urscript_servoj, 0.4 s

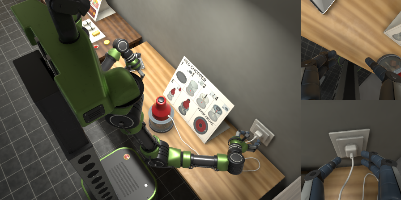R joints 41 10 83 70 -84 21, 622 -450 973, 91 -2 -42, -2 -100 1, 47, tips 0 -32 145, 12 32 147, -12 32 147. L joints 16 -16 132 39 -104 114, 360 234 972, -1 3 -100, 44 -90 -3, 70, tips 0 44 145, 12 -43 146, -12 -43 146. Torso joints 709. Base. Camera -108 -711 2217, 30 49 -82, 83 -56 -4
servoj([0.7191, 0.1762, 1.4432, 1.2290, -1.4677, 0.3622]) # right
rq_move(160) # right
set_thumb([0.000, -0.032, 0.145]) # right
set_index([0.012, 0.032, 0.147]) # right
set_middle([-0.012, 0.032, 0.147]) # right
servoj([0.2809, -0.2717, 2.3022, 0.6846, -1.8238, 1.9881]) # left
rq_move(114) # left
set_thumb([0.000, 0.044, 0.145]) # left
set_index([0.012, -0.043, 0.146]) # left
set_middle([-0.012, -0.043, 0.146]) # left
set_torso([0.709])
set_base([0.000, 0.000, 0.0000])

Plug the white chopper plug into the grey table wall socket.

servoj([0.7909, 0.0825, 1.6204, 1.2339, -1.5639, 0.4168]) # right
rq_move(158) # right
set_thumb([0.000, -0.033, 0.146]) # right
servoj([0.2799, -0.2701, 2.3005, 0.6841, -1.8234, 1.9889]) # left
